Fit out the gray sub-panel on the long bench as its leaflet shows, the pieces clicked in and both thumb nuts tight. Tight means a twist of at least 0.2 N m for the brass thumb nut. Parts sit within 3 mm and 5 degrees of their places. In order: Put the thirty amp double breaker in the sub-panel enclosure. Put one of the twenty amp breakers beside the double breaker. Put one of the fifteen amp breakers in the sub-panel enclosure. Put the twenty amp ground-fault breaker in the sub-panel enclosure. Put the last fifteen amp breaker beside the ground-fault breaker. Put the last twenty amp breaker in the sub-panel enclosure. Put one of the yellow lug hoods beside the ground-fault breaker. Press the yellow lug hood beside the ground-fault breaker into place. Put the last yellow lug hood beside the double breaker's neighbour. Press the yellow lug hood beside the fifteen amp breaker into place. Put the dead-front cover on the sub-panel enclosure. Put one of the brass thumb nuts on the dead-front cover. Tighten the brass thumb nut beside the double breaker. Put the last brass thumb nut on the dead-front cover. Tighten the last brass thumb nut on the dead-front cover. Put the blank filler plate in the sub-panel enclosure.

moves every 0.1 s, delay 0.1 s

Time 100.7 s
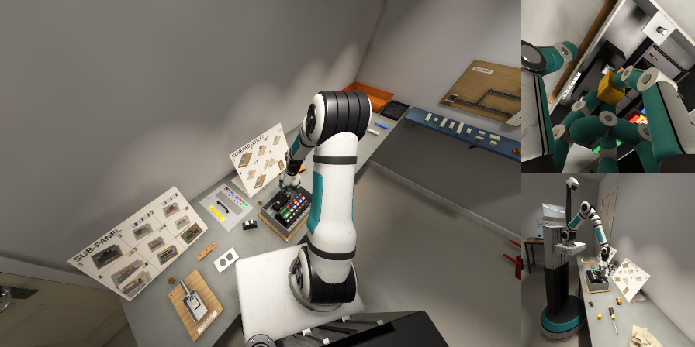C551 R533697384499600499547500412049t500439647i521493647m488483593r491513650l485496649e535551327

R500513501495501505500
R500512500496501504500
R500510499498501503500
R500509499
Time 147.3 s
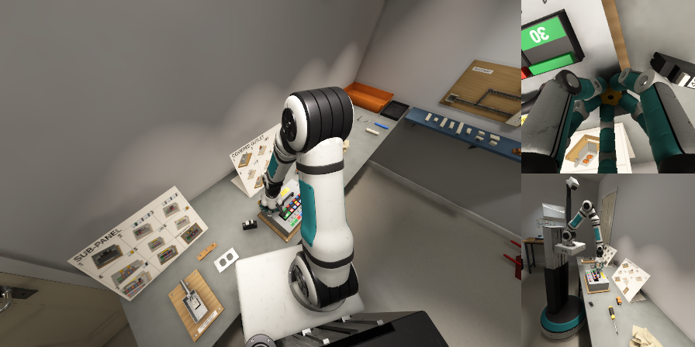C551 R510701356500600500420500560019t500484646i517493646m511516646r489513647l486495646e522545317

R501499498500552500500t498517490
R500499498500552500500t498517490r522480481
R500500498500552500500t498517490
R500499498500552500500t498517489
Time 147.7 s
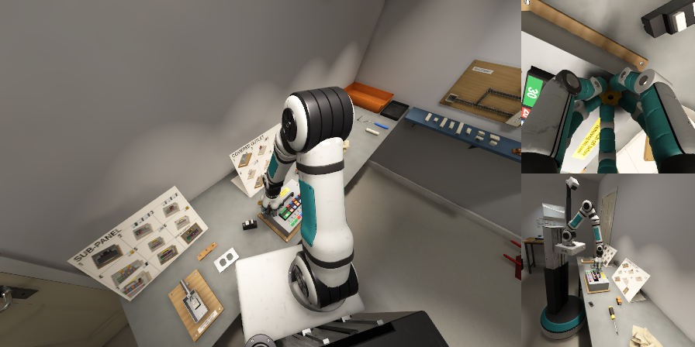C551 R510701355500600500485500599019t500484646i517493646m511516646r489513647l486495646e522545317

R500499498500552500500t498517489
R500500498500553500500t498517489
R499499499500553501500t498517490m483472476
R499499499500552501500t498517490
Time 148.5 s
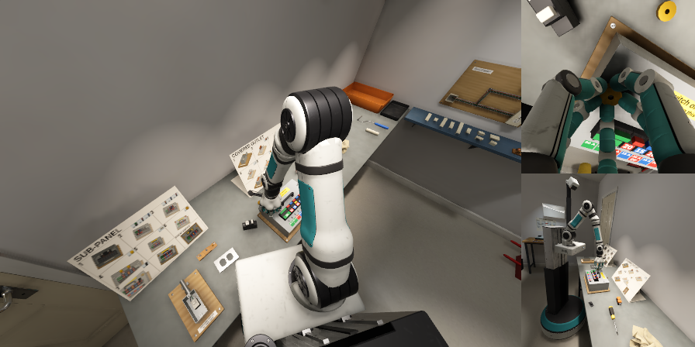C551 R509701355500600500598500518019t500485645i517493646m512516646r489513647l486496646e521545317

R500500500500552500500t498516490l521506486
R500500500500552500500t498516490
R500500500501552500500t498516490
R501499500501552500500t498516490r522480480
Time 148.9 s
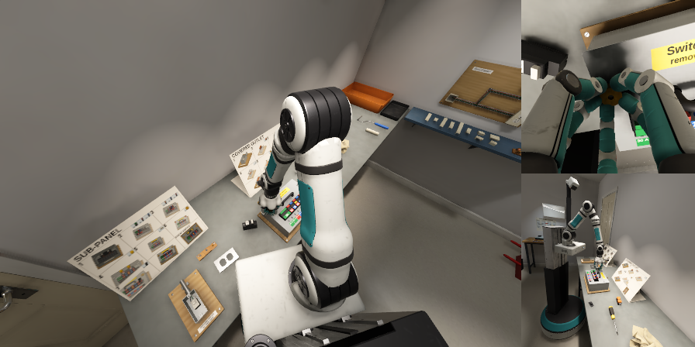C551 R508701355500600500583500445019t500484646i517493646m512516646r489513647l486495646e521545317

R501499500500539501500t498516490
R501500500500519501500t498516490
Rt498516490r522480481
Rt498516490
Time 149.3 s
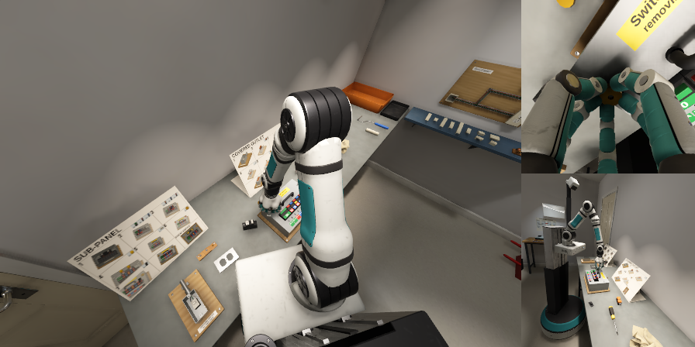C551 R508701356500600500550500414019t500484646i517493646m512516646r489513647l486495646e521545317

Rt498516491i470514476m483473478r520480482l519507487
R501500499500499500500t499508496i485508491m491486491r511491493l510503495
R501500499500497500500t500499500i499500500m500499500r501500500l501500500
R501500499500496500500i501500500m501500500r500501500l499500500
R501500499500496500500m501500500
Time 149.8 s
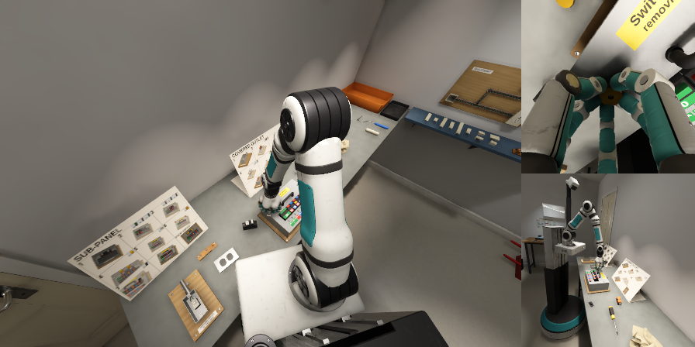C551 R508701356500600500553500415022t500483646i519493647m512518647r488514647l485495647e521545317

R501500499500496500500t500500499i500500499m500500499r500501499l499500499
R502499500501495500500t500499499i500500499m501500499l499500499
R503499500501483500500t500495499i504499499m503503499r497505499l494498499
R503499499500464500500t500490501i508498500m506507500r495510500l488496500
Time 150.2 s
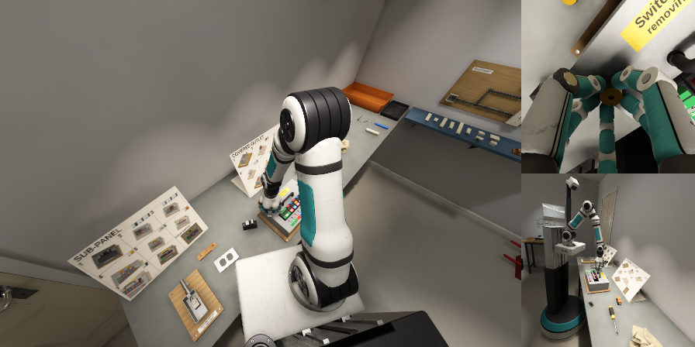C551 R509701356501600501560500420025t500482645i520492646m513519646r487515647l483494646e521545317

R503498499499452500500t500490501m506508500r494512499l487496500
R502498499500449500500m503504501r497506500l492498501
R501499500500448500500l497499501
R501500499500448500500m499498500r501499500
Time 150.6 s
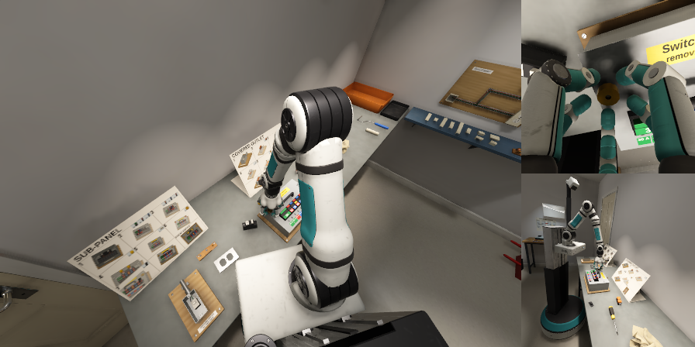C551 R509701356500600501597500476045t500471646i528491646m519526646r482525646l472491646e522545317

R501499499500448500500r501499500l501500500
R501499499500448500500
R501499499500447500500m499499500
R501499499500447500500
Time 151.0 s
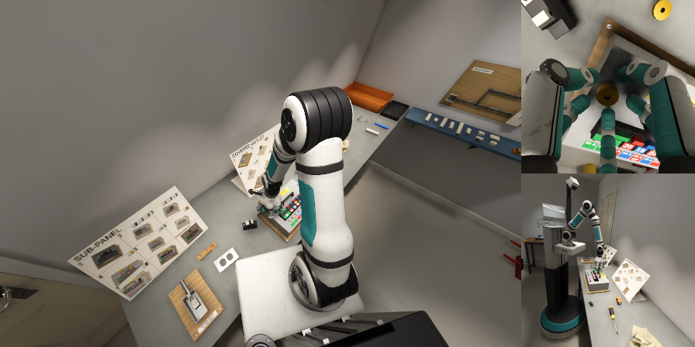C551 R509701356500600501586499551043t500471646i528490646m518524646r483524646l472491646e522545317

R501499499500448500500
R501499499500448500500
R502500499500448500500
R502500499500448500500
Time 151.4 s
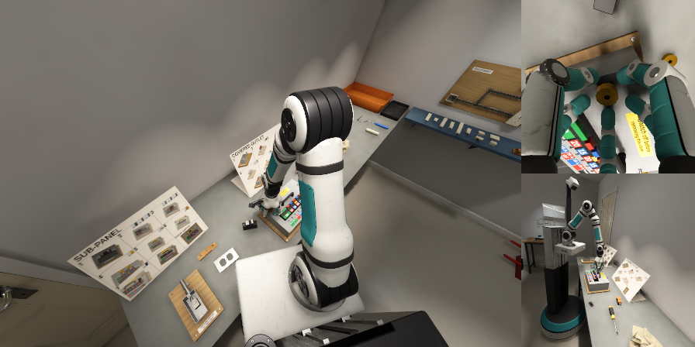C551 R509701356500600501526499597042t500471646i528490646m517523646r483524646l472491646e522545317

R501499499500448499500
R501499499500448499500
R501499500500448500500
R501499500500448500500
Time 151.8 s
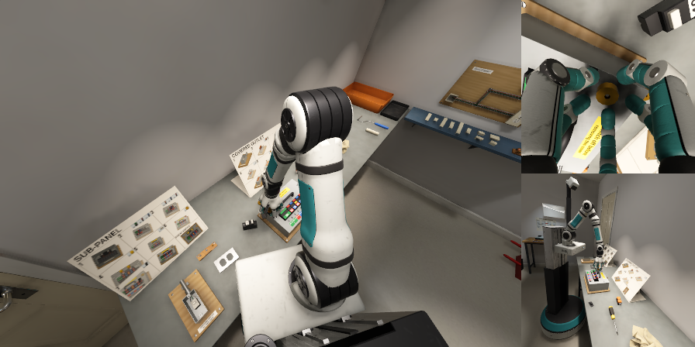C551 R509701356500600501451500587042t500471646i528490646m517523646r483524646l472491646e522545317

R501499499500448500500
R501499499500448500500
R501499499500448500500
R501499499500448499500
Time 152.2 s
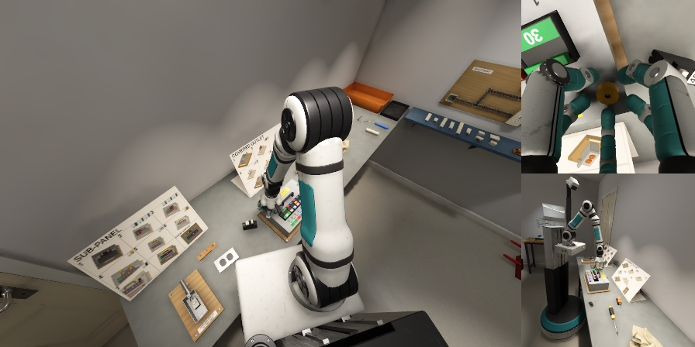C551 R509701356500600501404500529042t500471646i528490646m517523646r483524646l472491646e522545317

R501499499500448499500
R501499499500448500500
R501500499500448500500
R502500499500448500500
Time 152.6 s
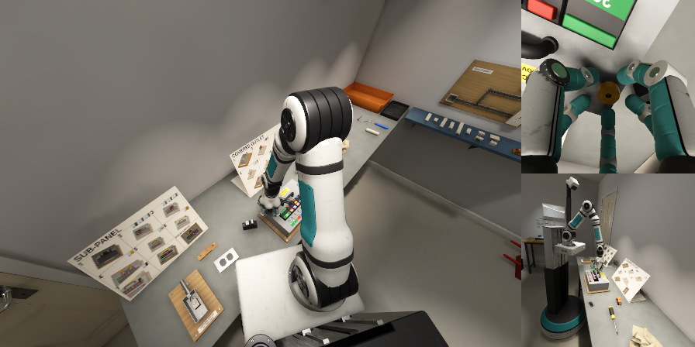C551 R509701356500600500416500446042t500471646i528490646m517523646r483524646l472491646e522545317

R501499499500447500500
R501499499500447500500
R501499499500448500500
R501499499500449500500
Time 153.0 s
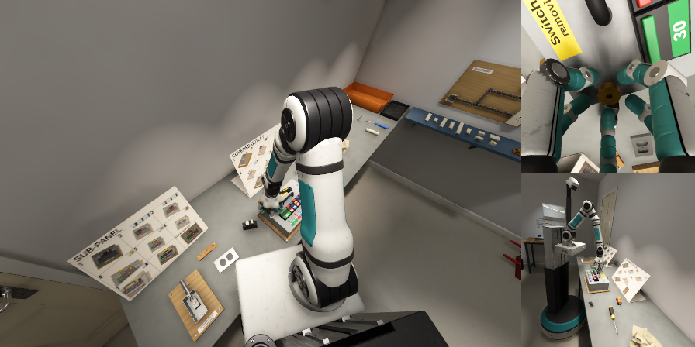C551 R509701356500600500469500405042t500471646i528490646m517523646r483524646l472491646e522545317

R501499499500463500500
R501499499500484500500
hold
hold
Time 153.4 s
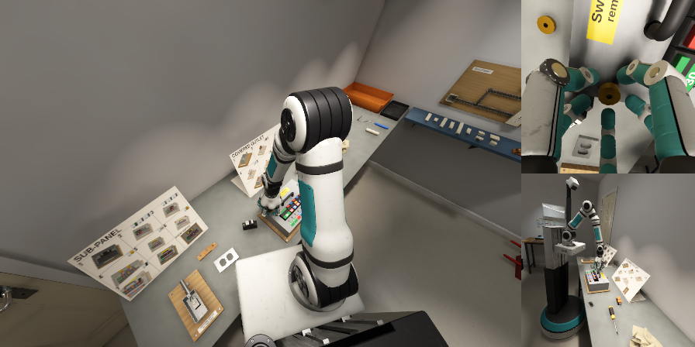C551 R509701356500600500512500401042t500471646i528490646m517523646r483524646l472491646e522545317

R502499499500502500500t500502500i498501500m499499500r501499500l502501500
R502499499500503500500t500505500i495502500m497496500r503496500l505502500
R501499499500504500500t500508500i492503500m495493500r505493500l508503500
R501500499501508500500t500510500i490504500m494491500r506491500l510503500
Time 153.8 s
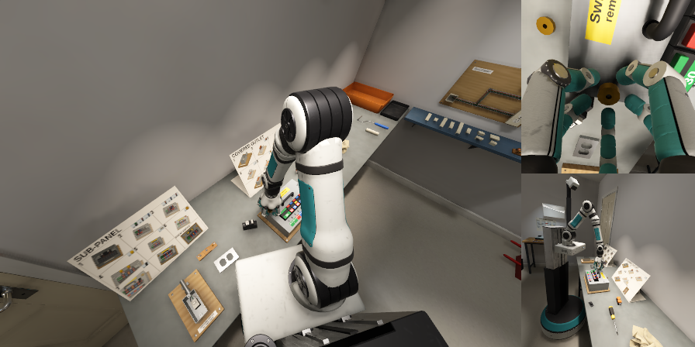C551 R509701356500600500509500400037t500474646i525492647m516521646r484522646l475492647e522545317

R501500500501524500500t500511500i489504500m493491500r507490500l511504500
R501499499500542501500t500503499i494502498m497496498r503495498l506502498
R501499499500552501500t500508494i486505491m491488491r508488491l513504491
R501500499500554500500t500516489i476508482m484480482r514480483l522507483
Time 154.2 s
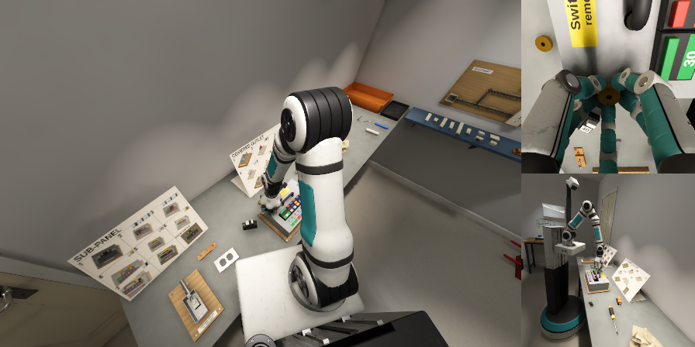C551 R509701356500600500465500406022t500481647i518494648m512515647r489516647l483494647e522545317

R501499499500553500500t500519488i473510480m483478481r516478481l525508481
R501498499500553500500t500518489i474509481m483479482l524508483
R501498499500553500500r516480483
R501498499501554500500
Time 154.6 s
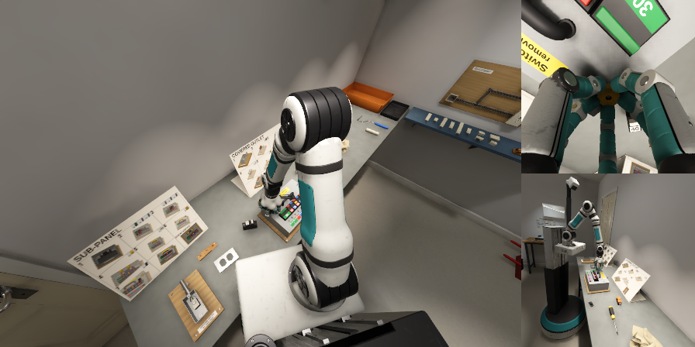C551 R509701356501600500409501459019t500482645i517494646m512514645r489514645l484495645e521545317

R501498499501554501500
R500498499500553501500
R500498499500553501500
R500498500500554500500
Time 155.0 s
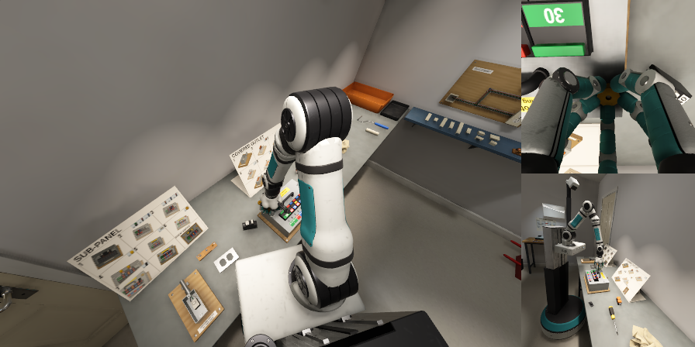C551 R509702356500600500406500535019t500482645i517494646m511514645r489514645l484495645e521545317

R500498500500554500500
R500498500500553500500
R500498500501553500500
R500498500501554500500m482480482r517481483l524507484
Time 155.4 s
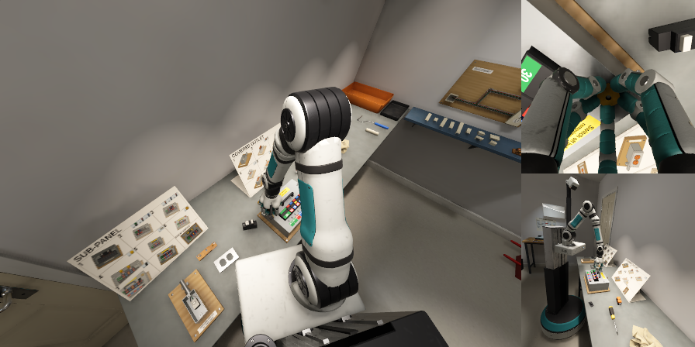C551 R509702356501600500459500591019t500482645i517494646m511514645r489514645l484495645e521545317

R500498500501554501500
R500498500501553501500
R500498500500553500500
R500498500500553500500
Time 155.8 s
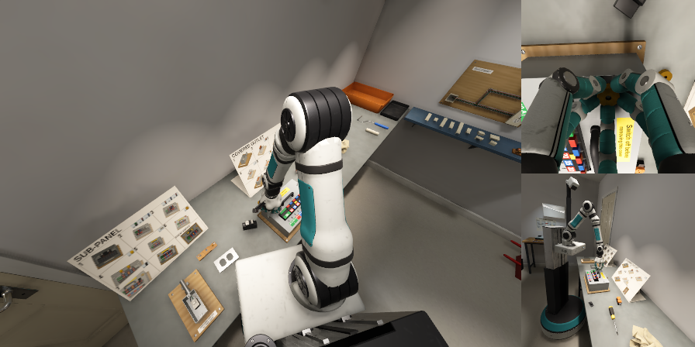C551 R509702356500600500536500593019t500483645i517495645m511514645r489514645l484494645e521545317

R500498500501554501500
R500498500501554501500
R500498500500553500500
R500498500500553500500
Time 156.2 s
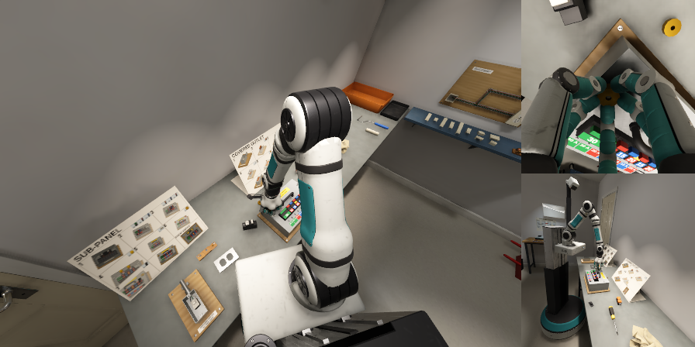C551 R509702356500600500592500540019t500483645i517495645m511514645r489514645l484494645e521545318

R501498500501554500500
R501498500501554500500i474507482r518481483
R501498500501553500500
R501498500500553501500
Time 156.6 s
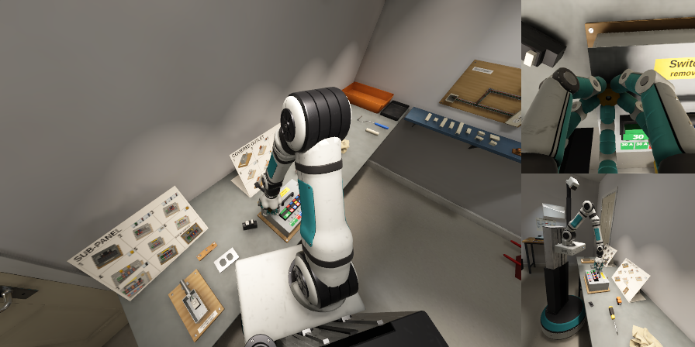C551 R509702356501600500593500463019t500483645i517495645m511514645r489514645l484494645e521545317

R501498500500553501500
R501498500500540500500
R501498500501519500500
hold
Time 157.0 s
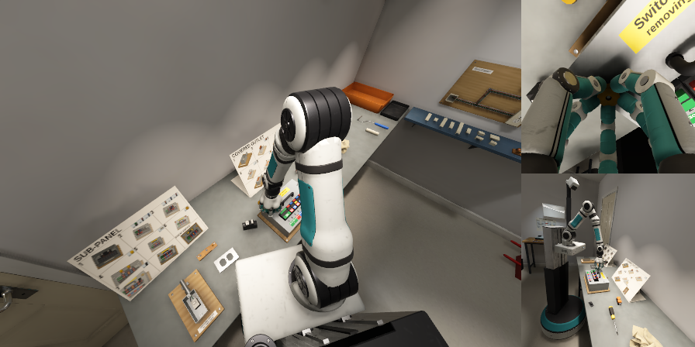C551 R509702356500600500552500414019t500483645i517494645m511514645r489514645l484495645e521545318

R501498500500500500500
hold
Rt500517490i475507483m483481483r517482484l522507485
R501498500500498500500t500508495i487504493m491490493r509491493l511503494
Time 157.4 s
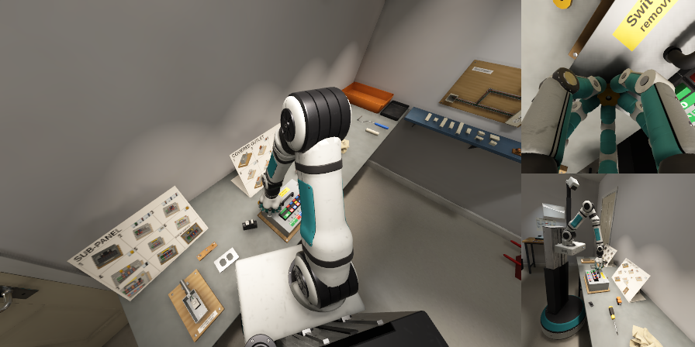C551 R509702356500600500550500414019t500483645i517494645m511514645r489514645l484495645e521545318

R501498500500497500500t500499500i499500500m500499500r500499500l501500500
R501498500500496500500i501500500m501500500r499500500l499500500
R501498499501495500500t500499500
R501499499501495500500i500500499m500500499r500500499l500500499
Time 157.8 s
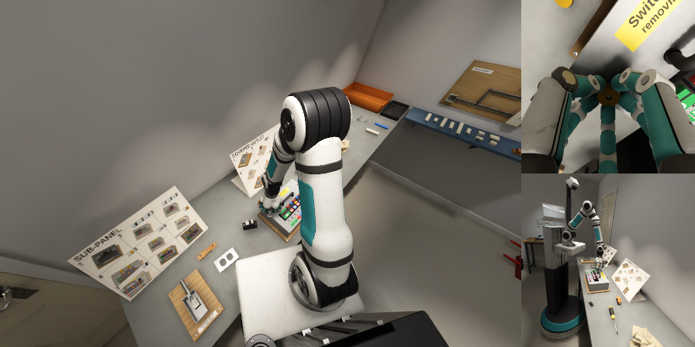C551 R509701356501600500554500416024t500481645i519494646m512516646r488516646l482494646e521545317

R502499499500496500500t500499500i501499499m500500499r500500499l499499499
R502499499500484500500t500495500i505498499m503504499r498504499l495498499
R502499499500465500500t500491501i508497500m505508500r496508500l490497500
R501499499500452500500i507498501m504507501r496507501l491497501
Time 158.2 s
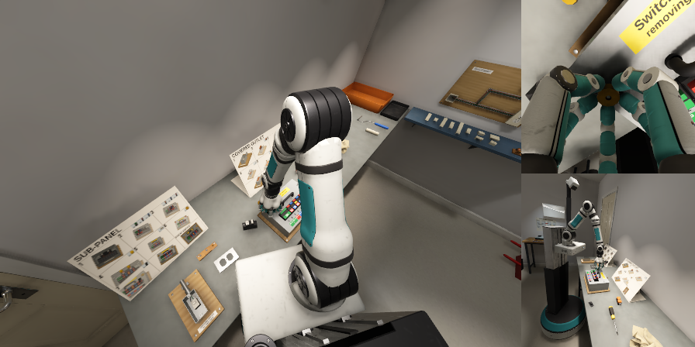C551 R509701356501600501569500428029t500478645i522493645m514518645r487518645l479493645e522545317

R501499499499448500500t500495501r497504501l495498502
R501499499499448500500
R502500499500448500500
R502500499500448500500
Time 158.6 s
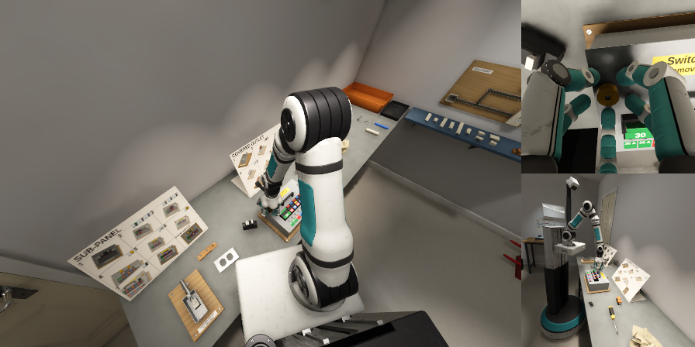C551 R509701356500600500600500495042t500471646i527491646m517524646r483523646l472490647e522545317

R501499499500448500500
R501499499500447500500
R501499499500447500500
R501499499500448500500
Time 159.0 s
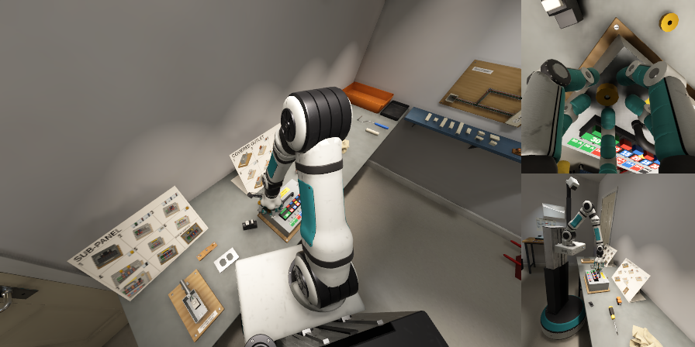C551 R509701356500600501568499574042t500471647i527491646m517524646r483523646l472490647e522545317

R501499499500448500500
R501499499500448500500
R501499499500448500500
R501499499500448500500
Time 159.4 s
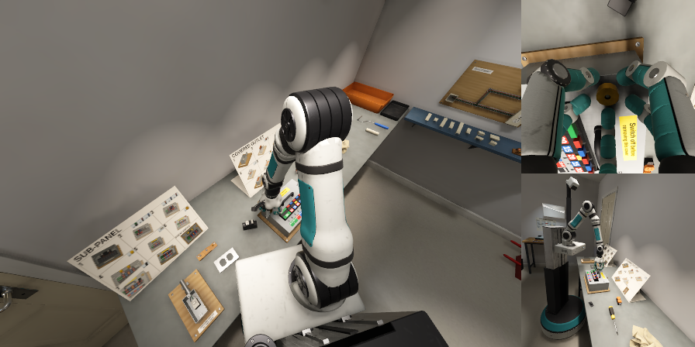C551 R509701356500600501507499600042t500471647i527491646m517524646r483523646l472490647e522545317

R502499499500448500500
R502499499500448499500
R501499499500448499500
R500499499500448500500
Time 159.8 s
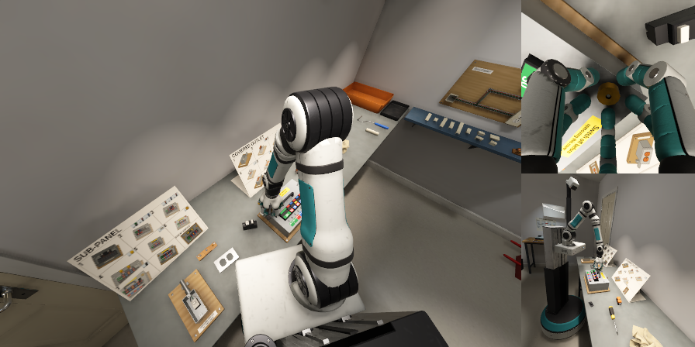C551 R509701356500600501435500576042t500471647i527491646m517524646r483523646l472490647e522545317

R501500499500448500500
R502500499500448500500
R501499499500448500500
R501499500500448500500
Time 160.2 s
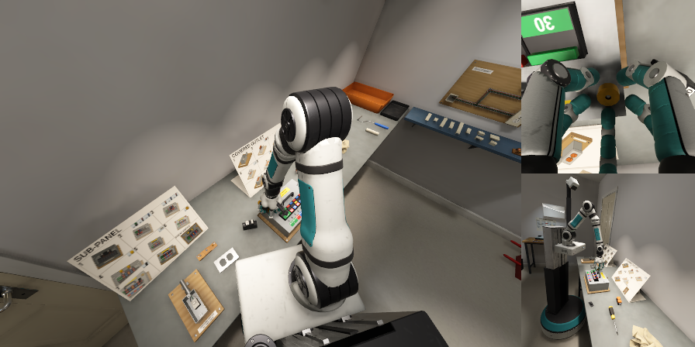C551 R509702356500600500400500510042t500471647i527491646m517524646r483523646l472490647e522545317

R501499499500448500500
R501499499500448499500
R501499499500447499500
R501499499500447500500
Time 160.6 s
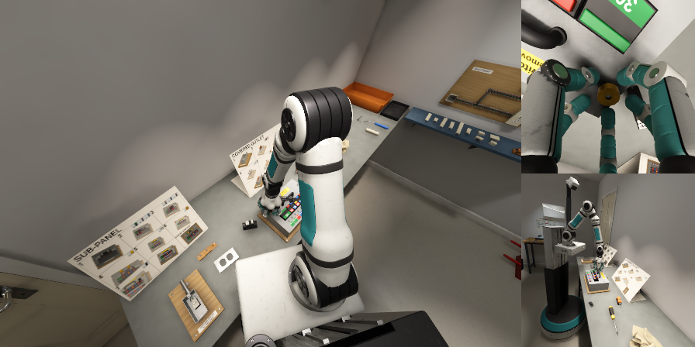C551 R509701356501600500422501438042t500471647i527491646m517524646r483523646l472490647e521545317

R501499499500448500500
R502499499500448500500
R501499499500449500500
R501499499500463500500
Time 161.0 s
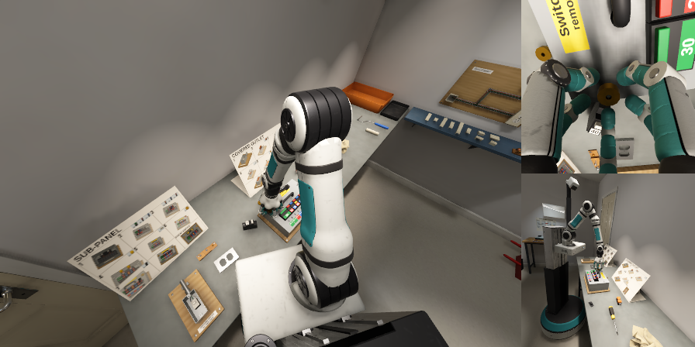C551 R509701356500600500497500400042t500471647i527491646m517524646r483523646l472490647e522545317

hold
R502499499500497500500
hold
hold
hold
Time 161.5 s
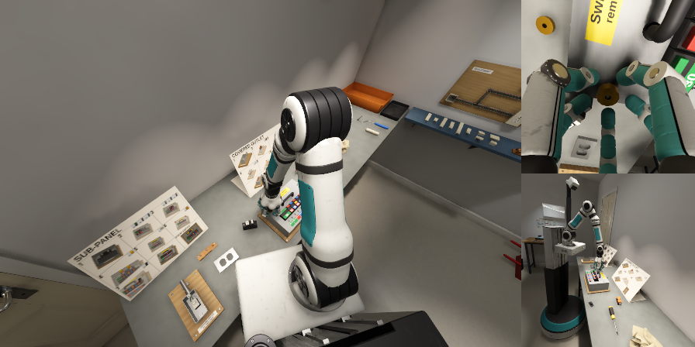C551 R509701356501600500511500401042t500471647i527491646m517524646r483523646l472490647e522545317

R501500499500502501500t500502500i499500500m499498500r501499500l503501500
R501500499500503501500t500506500i495501500m497495500r503496500l506502500
R501499499500504500500t500509500i492502500m495493500r505493500l509503500
R501499499500507500500t500511500i490503500m494491500r506491500l510504500
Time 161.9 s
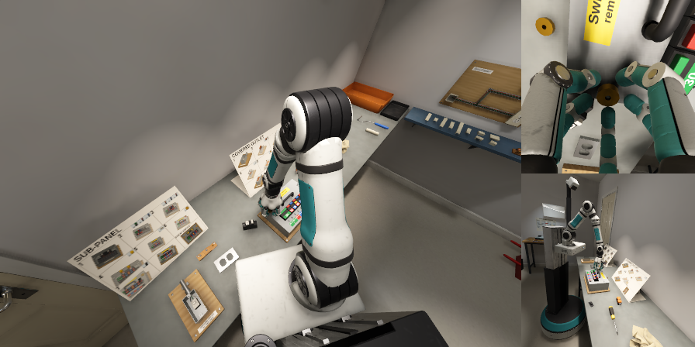C551 R509701356500600500507500400033t500477647i523492646m514520647r485520646l477492647e522545317

R501499499500524500500t500510500i489504500m493491500r507491500
R501499499500542500500t500503500i495502500m497495500r503496500l506502499
R501500499500550500500t500503498i498501498m498497498r502497498l505501498
R501500499500552500500t500512493i486505491m490488490r508487491l516505491
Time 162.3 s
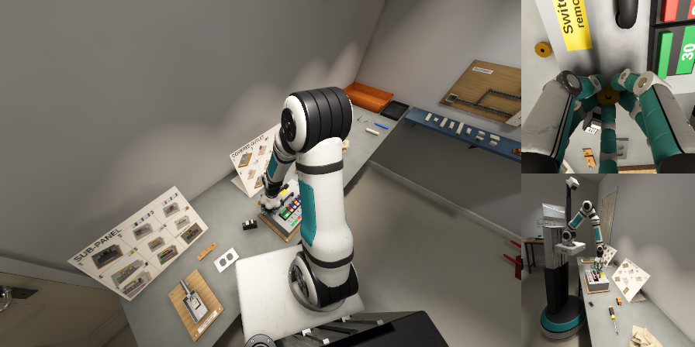C551 R509701356500600500457500410022t500481648i518494648m512515648r489516648l482494648e522545317

R501500499501553500500t500519489i476508484m484480483r514479484l525508483
R501500499501553500500t500522486i472509480m481476479r517476480l529509479
R501499499500552501500
R501499499500552501500
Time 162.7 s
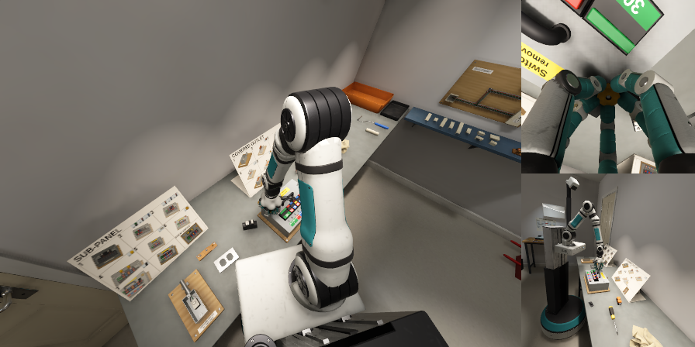C551 R509702356500600500406500465019t500483646i517495646m511514646r489514646l484495646e522545317

R501499499500552500500r517478481
R501499499500553500500
R501499499500553500500
R501499500500552501500
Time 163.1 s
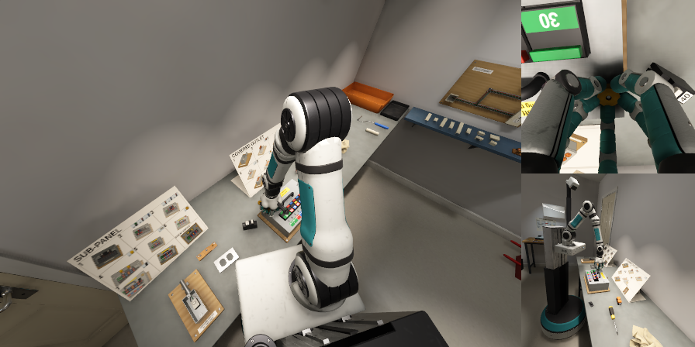C551 R509702356501600500409500541019t500483646i517495646m511514646r489514646l484495646e521545317

R501499500500552501500
R500499500501553500500
R500499500500553500500
R501499500500552500500
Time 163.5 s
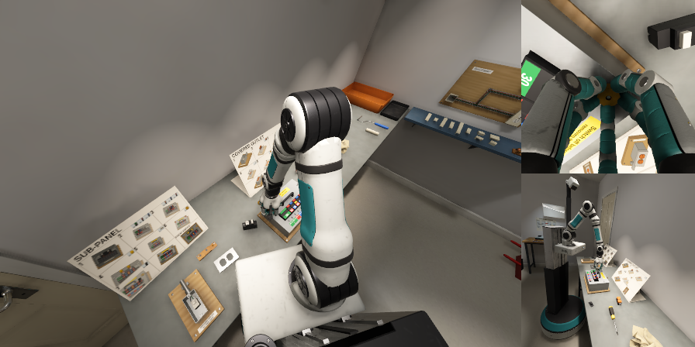C551 R509702356500600500464500593019t500483646i517495646m511514646r489514646l484495646e521545318

R501499500501552500500i472507481r518479481
R501499500501552500500
R501499500501553501500
R501499500500553501500
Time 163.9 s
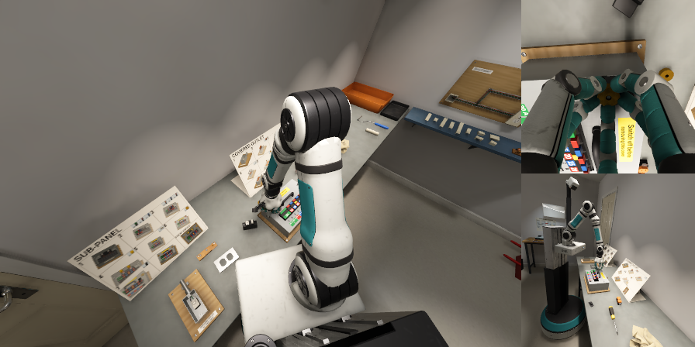C551 R509702356500600500539499592019t500483646i517495646m511514646r489514646l484495646e521545318

R501499500500552501500
R501499500500552500500
R501499500501553500500
R501499500501553500500
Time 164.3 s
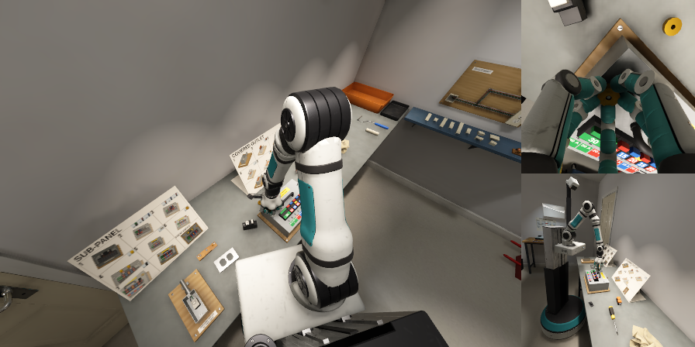C551 R509702356500600500592500538019t500483646i517495646m511514646r489514646l484495646e522545318

R501499500500552500500
R502499500500552500500m480477480l527508481
R502499500500552500500
R502499500501552500500
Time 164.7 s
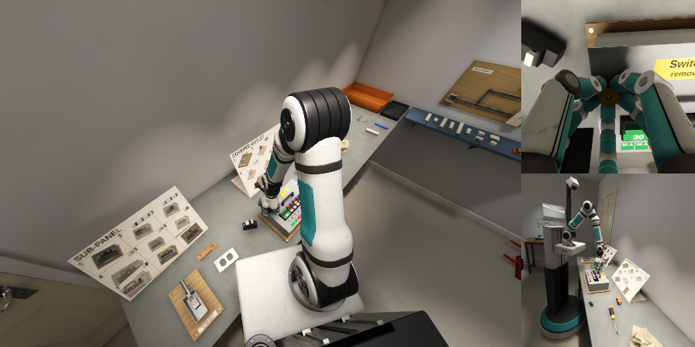C551 R509702356500600500593500463019t500483646i517495646m511514646r489514646l484495646e522545318

R502499500501553500500
R502499500500548501500
R502499500500529501500
R502499499500510500500
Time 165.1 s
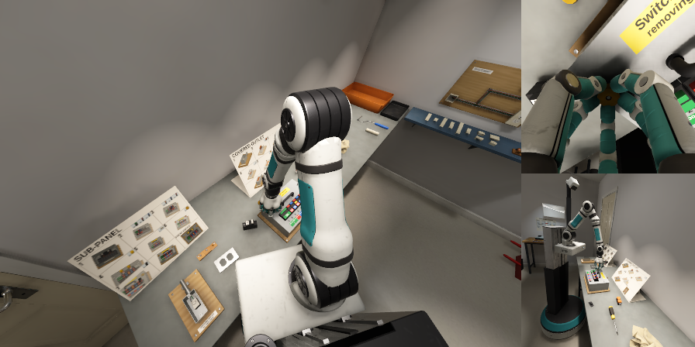C551 R509702356500600500553500415019t500483646i517495646m511514646r489514646l484495646e522545318

hold
Ri472506481r519479482l528507481
Rt500515492i480505488m486483487r514485488l520505488
R502499499500498500500t500504498i494502497m496495497r504495497l506502497
R502499499500496500500t500499500i501500500m500501500r499500500l500501500
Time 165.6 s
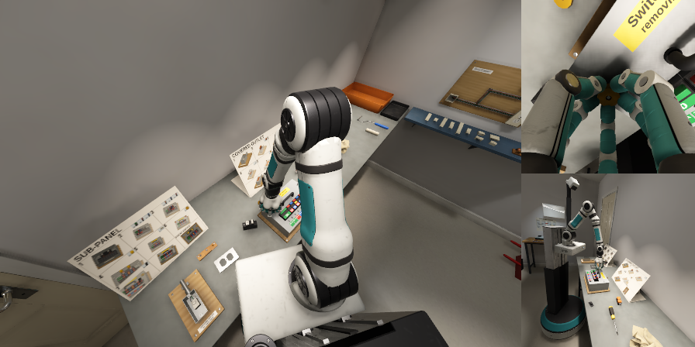C551 R509702356500600500553500415021t500482647i518495646m511515647r488515646l483494647e522545318

R502499499500495500500l499500500
R501499499500495500500t500500499m500500499r500500499
R501500499500496500500t500500499i500500499m501500499r501500499l500500499
R501500500500491500500t500497499i503499499m502502499r499503499l498500499
